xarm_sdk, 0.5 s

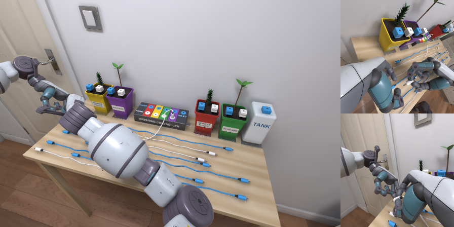R 730 271 114, 3 71 -70, 95 21 25, 0, tips 23 45 133, 27 72 136, 9 56 77. L 738 318 101, -74 -52 -43, -66 41 64, 14, tips 24 -35 133, 26 -82 135, 9 -55 90. Base. Camera 325 -297 578, 74 17 -65, 25 -97 2
right.set_servo_cartesian([730.4, 270.8, 114.0, 160.4, -41.9, 115.7])
right.set_gripper_position(0)
right.move_thumb(23.5, 44.5, 133.2)
right.move_index(26.8, 72.3, 135.9)
right.move_middle(8.7, 55.9, 76.8)
left.set_servo_cartesian([738.1, 318.1, 100.8, 124.0, -39.9, -78.3])
left.set_gripper_position(96)
left.move_thumb(24.4, -34.6, 133.3)
left.move_index(25.7, -81.9, 135.4)
left.move_middle(8.8, -55.0, 90.3)
base.move(0.0, 0.0, 0.0)

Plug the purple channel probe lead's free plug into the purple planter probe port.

right.set_servo_cartesian([739.4, 257.0, 122.6, 158.4, -37.4, 122.0])
right.move_thumb(25.6, 55.5, 128.1)
right.move_index(28.8, 61.2, 129.9)
right.move_middle(8.7, 55.5, 77.4)
left.set_servo_cartesian([734.0, 313.3, 105.2, 131.2, -38.6, -84.4])
left.set_gripper_position(152)
left.move_thumb(24.4, -27.5, 133.3)
left.move_index(24.7, -89.0, 135.4)
left.move_middle(8.8, -54.8, 92.1)
base.move(-0.1, 0.0, 0.0)
